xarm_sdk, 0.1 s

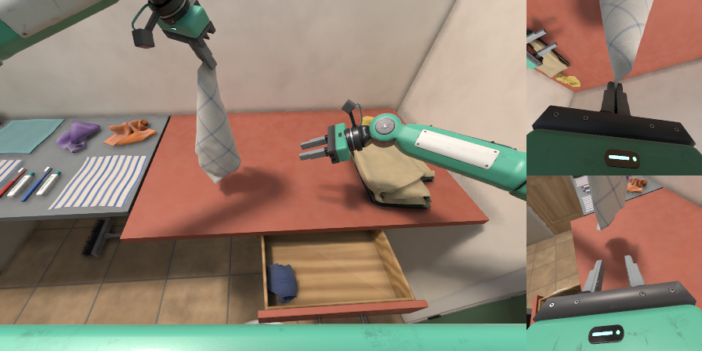R 602 -123 1029, 18 86 -47, 98 -21 0, 37. L 668 126 1249, 38 -29 -88, 60 80 -1, 2. Base. Head 0 48. Camera 135 -1 1445, 67 0 -75, 0 -100 0
right.set_servo_cartesian([601.6, -122.9, 1029.3, -179.8, -61.9, 78.0])
right.set_gripper_position(285)
left.set_servo_cartesian([668.3, 126.0, 1249.0, -179.7, 28.5, 143.2])
left.set_gripper_position(14)
base.move(0.0, 0.0, 0.0)
head.move(-0.1, 48.1)

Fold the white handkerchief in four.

right.set_servo_cartesian([601.7, -123.0, 1029.2, -179.7, -62.0, 77.9])
left.set_servo_cartesian([668.2, 126.0, 1249.2, -179.7, 28.5, 143.1])
left.set_gripper_position(0)
base.move(0.0, 0.1, 0.0)
head.move(-0.2, 48.1)
